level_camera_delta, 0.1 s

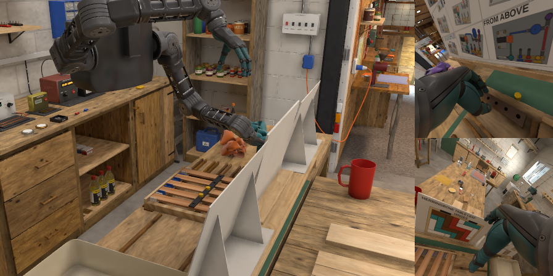R 91 276 1365, 0 100 0, 77 0 -63, 96, tips 15 -12 123, 21 106 124, 4 106 125, -13 107 122. L 274 771 1717, 13 98 -13, -85 4 -52, 25, tips 15 -27 124, 24 -67 125, 6 -67 125, -10 -40 66. Base. Camera 866, 1 35 93, 100 -2 0

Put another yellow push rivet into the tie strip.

R500500500 L533501534496483499501t501500500i500500500m500500500r500500500 B500500500
